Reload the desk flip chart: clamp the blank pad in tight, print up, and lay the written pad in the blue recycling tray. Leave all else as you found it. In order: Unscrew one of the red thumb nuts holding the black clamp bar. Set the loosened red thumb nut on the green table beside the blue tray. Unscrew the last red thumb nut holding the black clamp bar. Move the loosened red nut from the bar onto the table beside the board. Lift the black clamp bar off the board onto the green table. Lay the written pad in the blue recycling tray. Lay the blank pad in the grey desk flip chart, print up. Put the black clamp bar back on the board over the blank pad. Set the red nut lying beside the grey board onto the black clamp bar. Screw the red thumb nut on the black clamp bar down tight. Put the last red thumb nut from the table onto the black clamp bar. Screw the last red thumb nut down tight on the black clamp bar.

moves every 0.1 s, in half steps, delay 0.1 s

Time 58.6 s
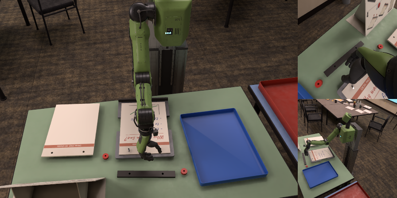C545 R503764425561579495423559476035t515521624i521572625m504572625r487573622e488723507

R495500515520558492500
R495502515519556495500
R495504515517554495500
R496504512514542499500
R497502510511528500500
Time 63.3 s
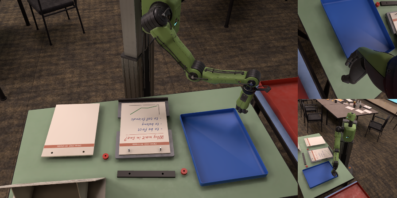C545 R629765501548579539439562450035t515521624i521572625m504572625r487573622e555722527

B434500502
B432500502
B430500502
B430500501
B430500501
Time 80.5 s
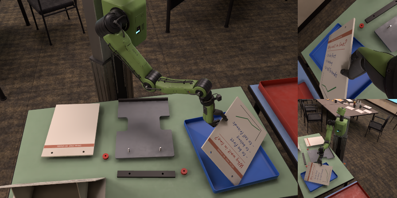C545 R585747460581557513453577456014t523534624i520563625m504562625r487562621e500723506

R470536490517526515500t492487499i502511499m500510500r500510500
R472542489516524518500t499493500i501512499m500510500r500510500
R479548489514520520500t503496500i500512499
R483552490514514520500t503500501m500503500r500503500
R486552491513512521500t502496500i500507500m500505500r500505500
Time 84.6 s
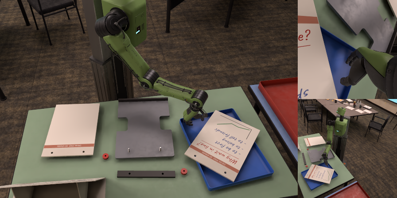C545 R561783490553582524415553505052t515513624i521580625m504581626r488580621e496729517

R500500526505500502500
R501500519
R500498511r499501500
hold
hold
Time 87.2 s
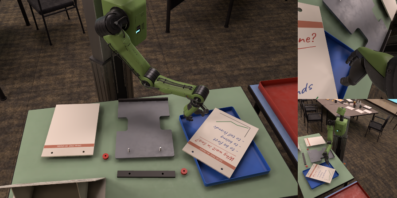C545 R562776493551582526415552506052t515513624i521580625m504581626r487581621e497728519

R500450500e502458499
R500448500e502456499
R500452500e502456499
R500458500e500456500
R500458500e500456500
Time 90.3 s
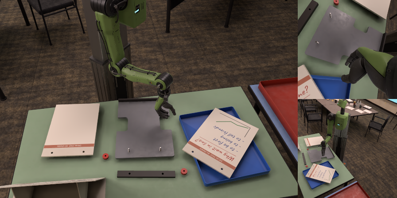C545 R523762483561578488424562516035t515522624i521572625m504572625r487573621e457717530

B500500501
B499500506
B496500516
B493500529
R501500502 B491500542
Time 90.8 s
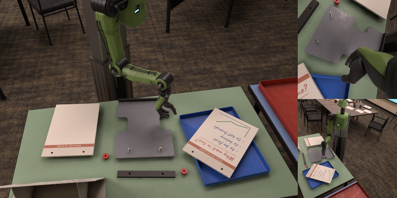C545 R525762485561578490423562514035t515522624i521572625m504572625r487573621e457717530

B490499553
B487499562
B485499569
B484499577
R499498503500498500500 B483498583
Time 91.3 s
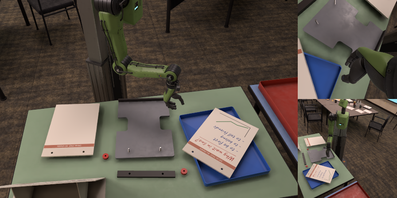C545 R537762504562578502422562498035t515522624i521572625m504572625r487573621e461717534

B482498586
B482498586
B482498585
B482498582
B483498577
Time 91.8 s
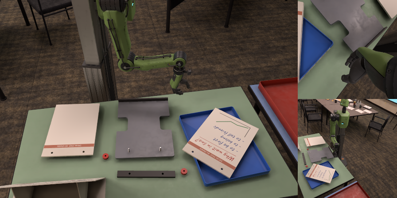C545 R547762534559578521426562475035t515522624i521572625m504572625r487573621e466717541

B485498570
B487499561
B489499551
B491499540
R499500498 B493499529
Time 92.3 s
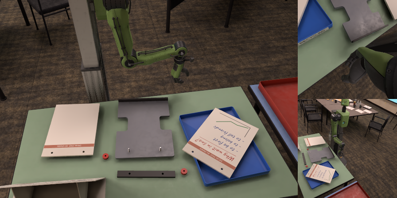C545 R549762560552578534434562458035t515522624i521572625m504572625r487573621e469717548

B496499516
R499500498500502500500 B500499505
B506499499
B515499498
B525499497
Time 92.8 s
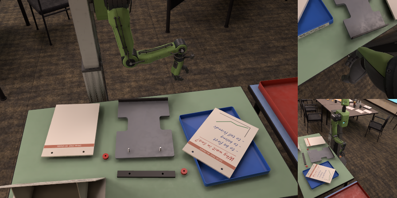C545 R550761563552578535435562456035t515522624i521572625m504572625r487573621e470717549

B534499497
B542499498
B550499499
B556499500
B561499501
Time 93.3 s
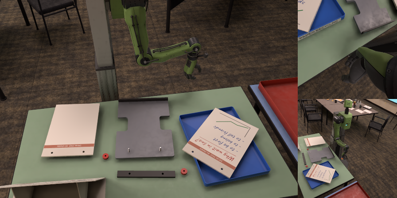C545 R572761566552578535435562457035t515522624i521572625m504572625r487573621e489717552

B564499501
B567499502
B569500502
B569500502
B568500501
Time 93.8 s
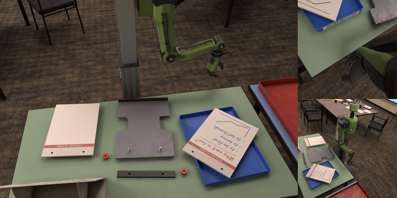C545 R608762572552578535435562457035t515522624i521572625m504572625r487573621e524717558

R500500500 B566500500
B562500500
B556500500
B551500500
B544500500
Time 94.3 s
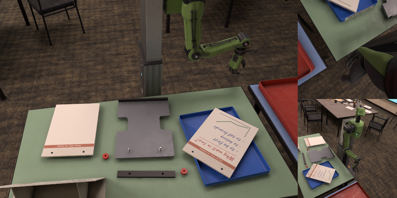C545 R642762578551578535435562457035t515522624i521572625m504572625r487573621e559717563

B536500500
B528500500
B519500500
B510500500
B502500497
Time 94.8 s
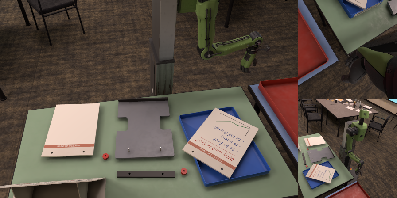C545 R658762580551578535435562457035t515522624i521572625m504572625r487573621e577717566

B500500491
B500500483
B501500475
B501500468
B501500461
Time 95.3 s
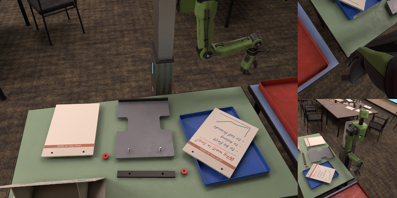C545 R656762574553578532432562460035t515522624i521572625m504572625r487573621e576717565

B501500454
R497498499 B502499447
B502499441
B502499437
B503499432
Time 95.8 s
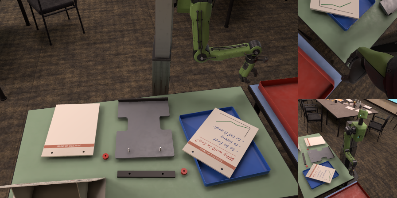C545 R649762553559578521426562474035t515522624i521572625m504572625r487573621e569717560

B503499427
B503499424
R499500498 B502499422
B503499419
B503499417
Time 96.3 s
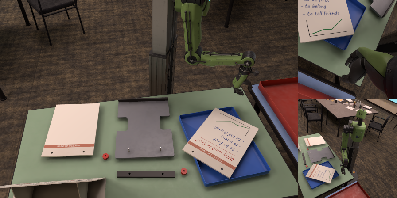C545 R632762525562578503422562496035t515522624i521572625m504572625r487573621e558717554

B503499418
B502499418
B502499419
B502499420
B503499423
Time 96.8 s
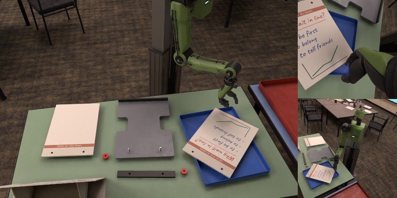C545 R606762501560578484424562520035t515522624i521572625m504572625r487573621e544717552

B503499426
B502499431
B501499436
B501499441
R500500500 B501499446
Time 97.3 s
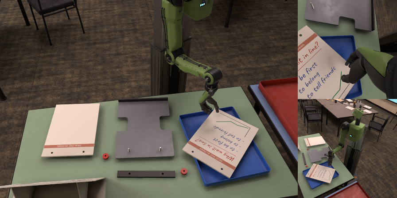C545 R578762489554578469433562540035t515522624i521572625m504572625r487573621e532717554

B501499452
R502500499 B501499459
B501499466
B501499474
B500499482
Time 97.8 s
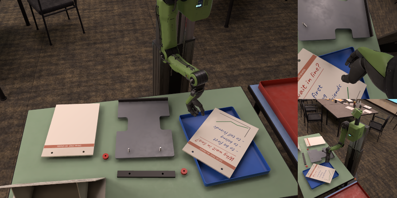C545 R560762485548578461440562550035t515522624i521572625m504572625r487573621e525717557

R502500499 B500499490
hold
hold
hold
hold
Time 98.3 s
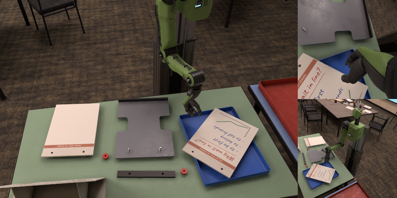C545 R558762484547578459441562552035t515522624i521572625m504572625r487573621e524717558

R505512496 B500500500
R509528490499500498500
R514546486497500497500
R517556483497500497500
R518558484497500497500
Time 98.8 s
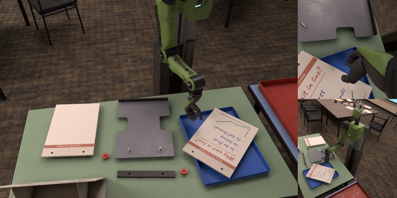C545 R560769482548577458442564551035t515522624i521572625m504572625r487573621e524717557

R518552484496500495500
R520542486496502495500
R523528482496502495500
R526514479496500495500
R527506481496500495500
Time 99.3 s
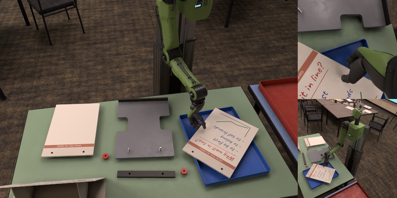C545 R566780477551574455445568549035t515522624i521572625m504572625r487573621e528716553

R522502485496500495500
R515500490
R509500494
hold
hold
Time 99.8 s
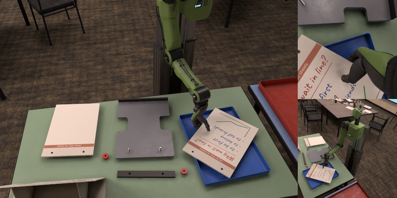C545 R570781474553571454447570547036t515522624i521573625m504572625r487573621e531715550

Rt500504500i500501500m500496500r500496500
Rt500505500m500495500r500495500
Rm500495500r500495500
Rt500504500m500495500r500501500
Rt500504500m500495500
Rm500495500
Rt499504500m500500499
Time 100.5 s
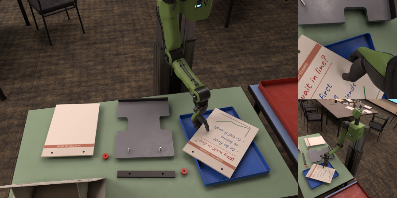C545 R570781474553571454447570547026t516529624i521574625m504565626r487571622e531715550

Rm500500499
Rt500503500
Rt500504500
hold
Rt500504500
Rt500504500
Rt500504500
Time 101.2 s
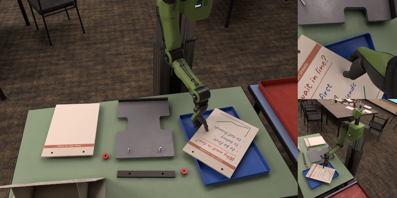C545 R570781474553571454447570547019t515536625i521574625m504566625r487572622e531715550

Rt501505498i500496500m500498499r500499500
Rt501512495i499492499m500495498r501498499
R500500500t502518493i499489498m500493498r501497499
Rt502516494m500493498r500497499
R500500500500500500500i500491498m500493498
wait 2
R499492498500500500500
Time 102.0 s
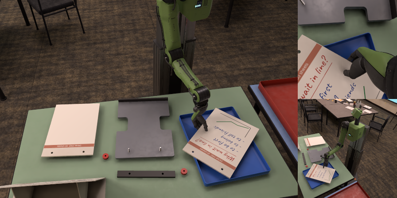C545 R570781474553571453447571547012t515540623i521570624m504564625r487570621e531715550

R499484498497500499500
R499474498492500497500
R502466499490498495500t501513495m501493497r500498500
R504454499489498494500i500492499m501491496
R507448495487498494500
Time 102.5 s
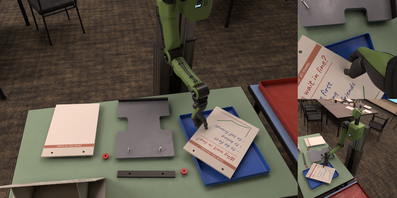C545 R571776473555566450449575542007t516544622i521568624m504565626r487569621e530716554

R508444493486496493500m500490496
R512440491486496493500t500509496m500489496r500499500
R513440490486496493500
R517440489486494493500r500499500
R520442486487494494500
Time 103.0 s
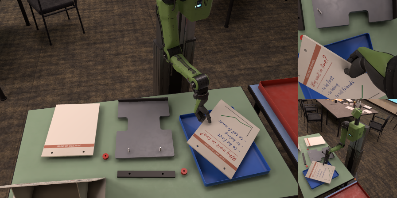C545 R573760471561556444453583531004t516545622i521565624m504563625r487567621e529717558

R521444483490494495500r500499500
R520456486492494497500t500510496
R515468490495496498500r500499500
R509482496
Rr500499500
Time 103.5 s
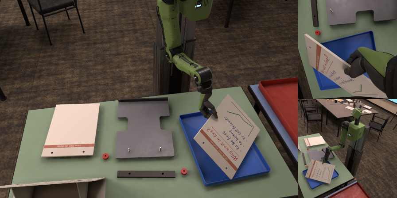C545 R578747467566548443455587521004t515545622i521565624m504562625r487566621e532716557

R501498502499500498500m501490496
Rr500499500
hold
R502498499t500514494i500494498m500489495r500499500
R506492498t501518492i500491498m500488495r500498500
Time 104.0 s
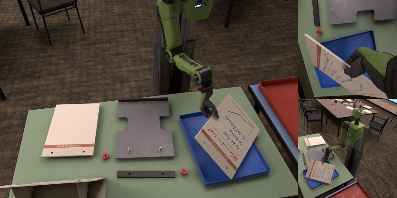C545 R579746467566548443455587520004t516545622i521564624m504562625r487565621e532716557

R512484491499498498500t501519491
R524470484499496496500t501519491m501487495r500498500
R532460479498496494500i499491497r500498500
R534454476496496495500t501520490r500498500
R530452477498496494500r500498500
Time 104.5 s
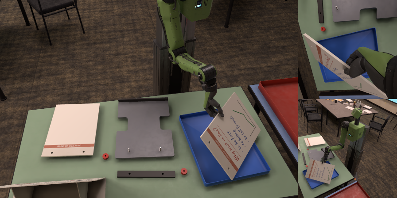C545 R584740463569546444457588518004t516544623i521563624m504562625r487562621e536715552

R522448485
R512448493496498495500t501523489i500493498r500498500
R506458500
R502472506m500486494r500498499
R501482504
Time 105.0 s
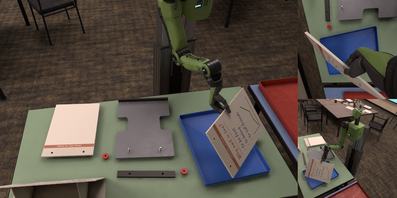C545 R588728460571543444458589516005t516543623i521564624m504563625r487559621e541712546

hold
hold
hold
R502498506
R502498506499500496500
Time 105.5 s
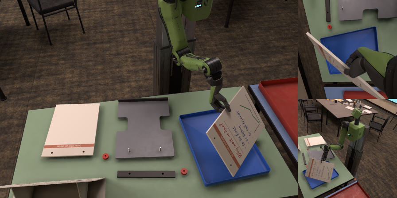C545 R588727460571543444458589516005t516543623i521564624m504562625r487558620e541712546

R503496503497498499500t500522489
R506492500498494501500
R509486496500488504500
R511482496502480510500
R513478495503476512500
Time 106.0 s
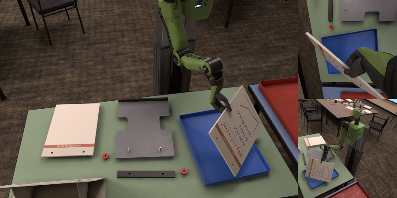C545 R589726459573547449454587514005t515543623i521564624m504562625r487558620e542711544

R513476495505472513500
R513476495505470513500
R513478495503470512500
R514482497502470510500
R515484500504470509500
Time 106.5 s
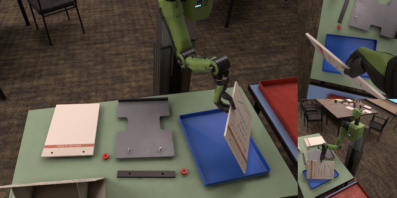C545 R592721458576559472439579503005t515543623i521564624m504562625r487558620e546706533

R516488502504468509500
R515490505501468508500
R514492507500468504500
R515494511500468504500t499521490r501499500
R515496511501468504500
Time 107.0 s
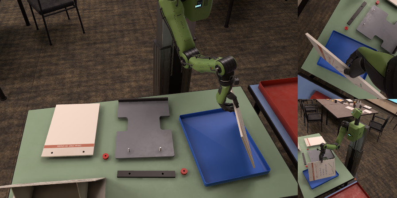C545 R595720459574567496434573485005t515543623i521564624m504562625r487558620e549701526

R513498512501470502500
R511500511501474502500
R508498510500482500500
R506498509499490498500
hold
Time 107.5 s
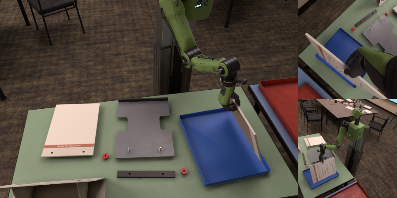C545 R597720461571570512436571470005t515543623i521564624m503562625r488559620e550699524

R504496505
hold
Ri500493498r500498499
hold
hold
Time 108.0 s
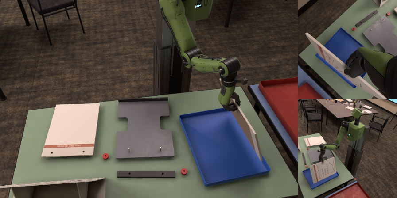C545 R597720461571569513436571469005t515543623i521564624m503562625r488558620e551699525

R505496507
R506496509
hold
R504496505502500499500
hold
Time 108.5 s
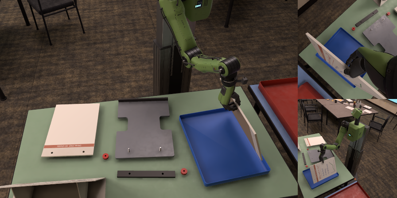C545 R597720462571569513436571470005t515543623i521564624m503562625r488558620e551699525

hold
R509514505501500497500
R513532506
R515546505
R515550505500500496500
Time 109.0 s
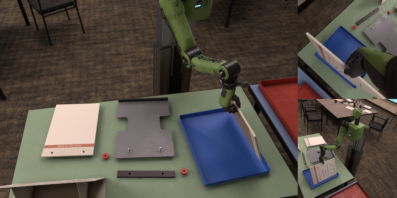C545 R599725462571569514436571470005t515543623i521564624m503562625r488558620e551700525

R516544507
R514536507t499516493i500495499m501489495
R500528504500502500500t500505498i500498500m500496499r500499500
R481524501501506502500t500499500i500501500m500501500r500501500
R464526497500510504500t500498500i500502500m500503500r500502500
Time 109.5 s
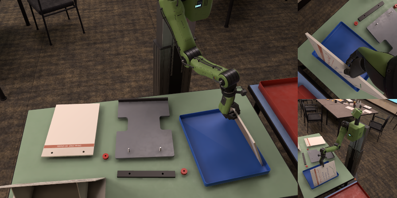C545 R600736462571569513436572471006t515543623i521564624m503562625r488558620e550702528

R457532493500510506500t500501500i500500499m500501500r500501500
R456536492501510508500t500499500i500501500m500501500r500501500
R458540491501510508500t500492500i500506500m500505500r500506500
R460544490501508508500t500484500i500512501m500508500r500510501
R462544491503506507500t500489501i500506501m500503500r500507501
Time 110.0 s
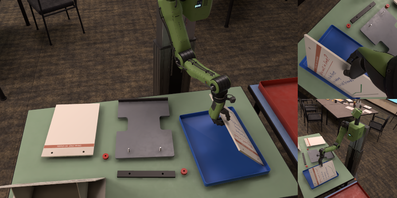C545 R588746460568573507430567478016t515537623i521569624m503567625r488565621e543705529

R465546492503506507500t500485501i500510501m501509500r500512500
R468548491503506507500t500488501m501510500r500512500
R473552491505506507500t500491500i500504500m501509499r500511499
R477552492505506507500t500495500i500501500m500505499r500506499
R480552493505504507500t500494500i500502500m500504500r500502500
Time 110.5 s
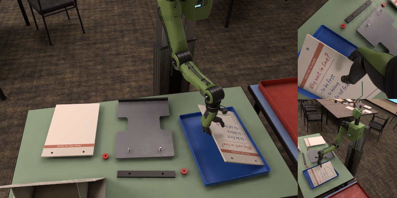C545 R580760457563577506424563484049t515519624i521583625m504582625r488583621e539705527

R482554492504504505500i500502500m500499500r500497501
R487554494504504505500m500497500
R491554495
R494550496501500502500m500498500r500497500
R491546499503500503500i500497500
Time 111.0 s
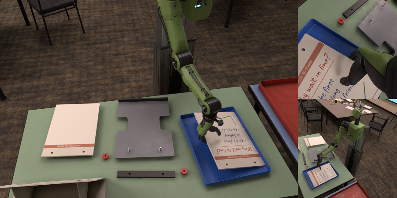C545 R577776456560579508422561488056t515513625i521587625m504581625r488583622e539703522

R490534497r500497500
R488524498r500497500
R481512497499500503500i499498501r500497500
R474504495i499498501
R472500494500502504500r500497500
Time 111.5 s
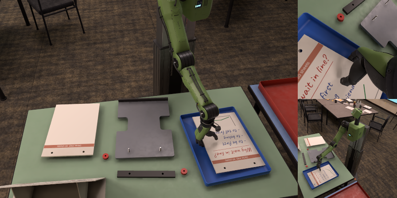C545 R574783456559580508420559489053t515513625i521583626m504580625r488581622e540699518

R474498495i500501500
R481496495
R487494499501498502500i501502499
Ri501500499r500501500
R497498499500500500500i500497500r500502500
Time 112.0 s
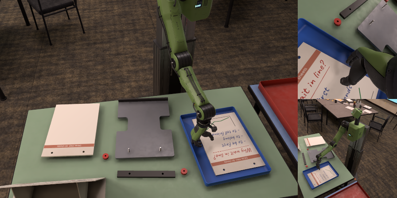C545 R569782455557582508419557489054t515513625i521583625m504580625r488579622e537700518

hold
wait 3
R500500500
R499500496
hold
R499500498500500500500
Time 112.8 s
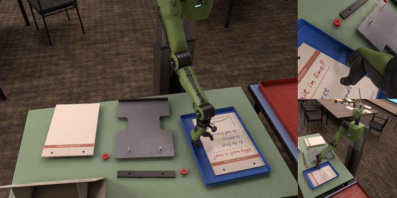C545 R569782454557582508419557489052t515513625i521580626m504580625r488580622e537700518

hold
hold
R498494501
R497484499
R497472499
